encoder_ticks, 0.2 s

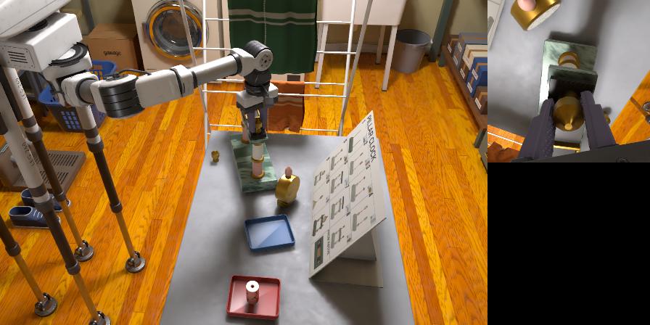R joints 38 110 -92 91 -70 88 94, 772 86 234, 0 0 -100, -66 -75 0, 27. Torso joints 657. Camera 1057 -924 1005, -23 72 -66, 96 29 -2
2481,3298,1005,3088,1252,3048,3114,27,657

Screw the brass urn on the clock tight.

2481,3304,1003,3085,1256,3046,3429,0,656
